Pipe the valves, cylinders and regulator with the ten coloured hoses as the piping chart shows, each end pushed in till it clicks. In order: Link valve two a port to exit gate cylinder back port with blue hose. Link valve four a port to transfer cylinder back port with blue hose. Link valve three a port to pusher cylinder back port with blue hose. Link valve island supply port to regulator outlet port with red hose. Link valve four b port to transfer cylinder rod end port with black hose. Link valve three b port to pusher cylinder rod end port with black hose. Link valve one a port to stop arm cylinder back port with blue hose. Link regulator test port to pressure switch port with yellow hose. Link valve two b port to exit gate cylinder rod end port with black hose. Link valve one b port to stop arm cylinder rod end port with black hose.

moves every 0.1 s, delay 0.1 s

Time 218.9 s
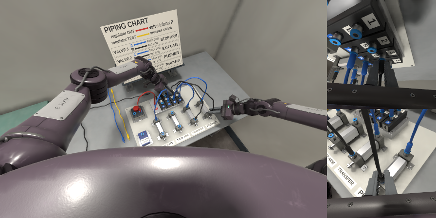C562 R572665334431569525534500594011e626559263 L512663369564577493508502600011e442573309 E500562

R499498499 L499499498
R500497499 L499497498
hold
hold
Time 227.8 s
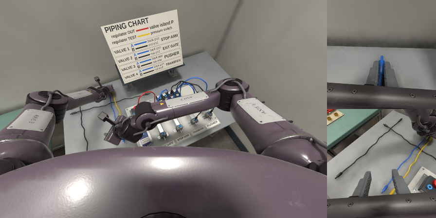C562 R436634294433570525534500594043e556580306 L390684395473564572593500536011e408582294 E500562

L504470489497493489500
L505464485497492486500
L505462481496491485500
L505464479496491484500
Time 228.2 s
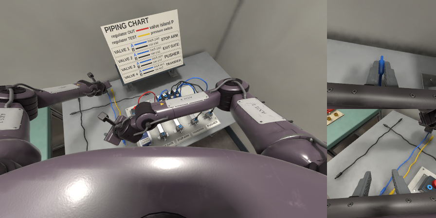C562 R437633294433570525534500594043e556580306 L392672390477571566588485546011e396571289 E500562

L506466479496491484500
L506468479496491485500
L505468479496491485500
L505468478496491484500e485484481
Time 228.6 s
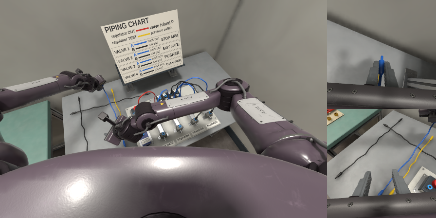C562 R437634294433570524534500594043e556580306 L394657381486579560575469558011e384561280 E500562

L505467478496491484500e486484480
L505467478496490484500e488488480
L505467478496490485500e489490479
L506467478496491485500e491490481
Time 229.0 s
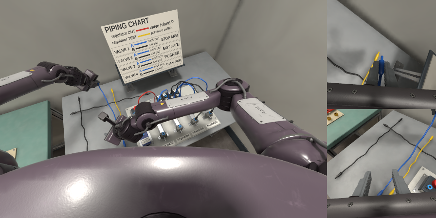C562 R437634294433570524534500594043e556580306 L396644372497584554557457570011e377555269 E500562

L506467478495491484500
L505467478495491484500
L505467478496491484500
L506467478496491484500
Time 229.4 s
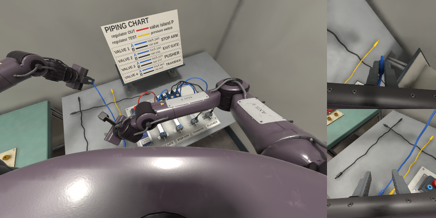C562 R437633294433570524534500594043e556580306 L398630363510586550536450579011e373550259 E500562

L506467479496491485500
L506466479496491485500
L506466479496491484500
L506466479496491484500
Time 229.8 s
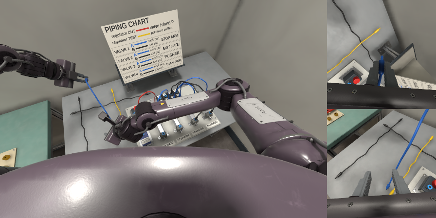C562 R437633294433570524534500594043e556580306 L400616354523585548513449585011e371548249 E500562

L506466478496491484500
L506466479496491484500
L506466479496491484500
L506465479496491485500
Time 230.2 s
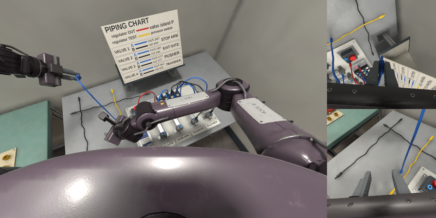C562 R437633294433570524534500594043e556580307 L402601345536580547489453588011e370547239 E500562

L506466479496491485500
L505468481496492485500
L504475485497494488500
L504483489498496492500e501505494
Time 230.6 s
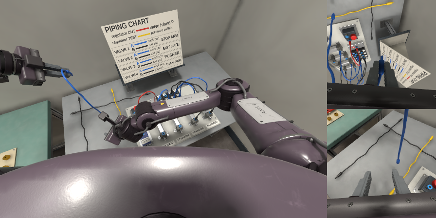C562 R437633294433570524534500594043e556580307 L404587337547574549468463587011e370548230 E500562

L503491494499498496500
L501496498
hold
hold
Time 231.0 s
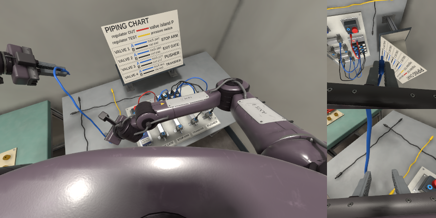C562 R437634294433570524534500594043e557580307 L404584335550572549463466587011e371549227 E500562

hold
hold
L502499498
hold
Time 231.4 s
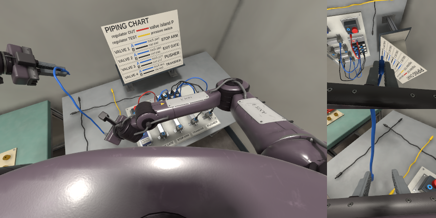C562 R437634294433570525534500594043e557580307 L404584335550572549464466587011e371549227 E500562

L502499499
hold
hold
hold
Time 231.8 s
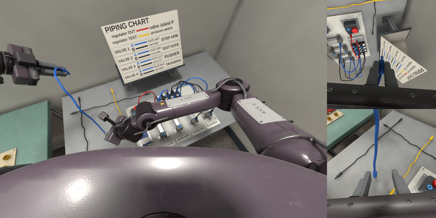C562 R437634294433570525534500594043e557580307 L405584335550572549464466587011e371549227 E500562

hold
hold
hold
hold
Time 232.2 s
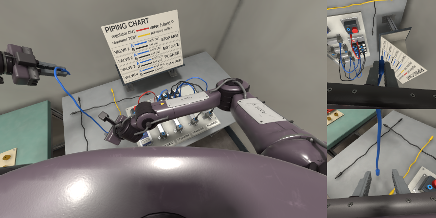C562 R437634294433570525534500594043e557580307 L405584335550572549464466587011e371549227 E500562

hold
hold
hold
hold
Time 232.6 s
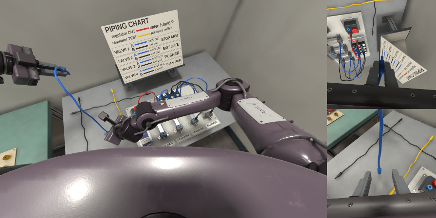C562 R437634294433570525534500594043e557580307 L405584335550572549464466587011e371549227 E500562

hold
hold
hold
hold
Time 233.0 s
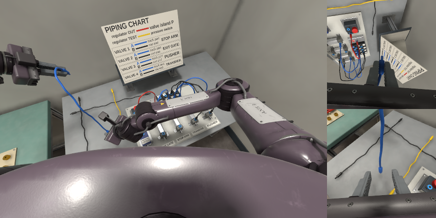C562 R437634294433570525534500594043e557580307 L405584335550572549464466587011e371549227 E500562

hold
hold
hold
hold
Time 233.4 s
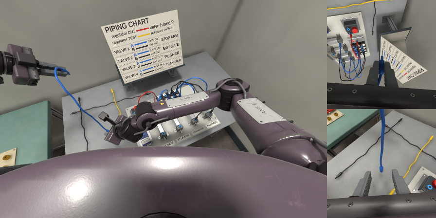C562 R437634294433570525534500594043e557580307 L405584335550572549464466587011e371549227 E500562

hold
R499510500499500500500
R497522500498500499500
R494532501496500498500
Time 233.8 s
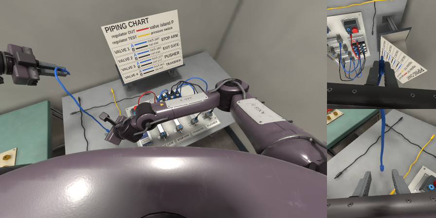C562 R436637294433570524534501594043e556581306 L405584335549572549464466587011e371549227 E500562

R493537501496500498500
R494532500497500499500
R497522500497500499500
R499510499
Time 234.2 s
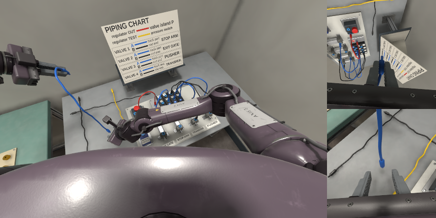C562 R433651295435573520534505594043e552585304 L405584335550572549464466587011e371549227 E500562

hold
hold
hold
hold
hold
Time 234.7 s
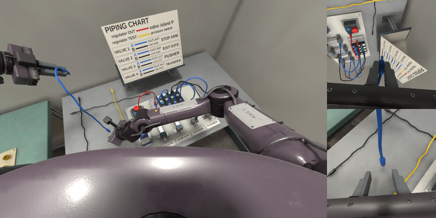C562 R433653295435574519534506594043e551586303 L405584335550572549464466587011e371549227 E500562

hold
hold
hold
hold
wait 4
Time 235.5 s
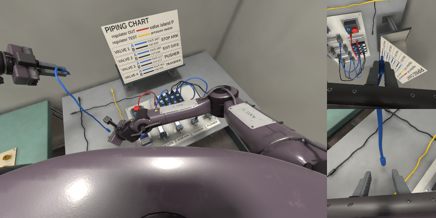C562 R433653295435574519534506594043e551586303 L405584335550572549464466587011e371549227 E500562

R495500502500500500497
R489502505500500500492
R486503506
R485503507500500501489
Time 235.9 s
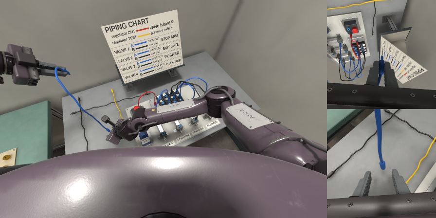C562 R429654297436574519534506594043e549586303 L405584335549572549464466587011e371549227 E500562

R486502506
R490501504
R495500502
hold
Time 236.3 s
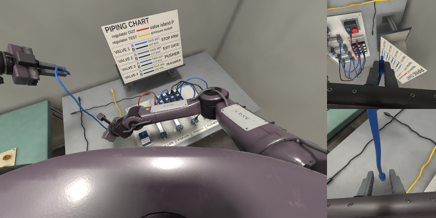C562 R424655300435574519534506594032e544586302 L405584335550572549464466587011e371549227 E500562

hold
R502499498501500500468
hold
R501499499500500500500
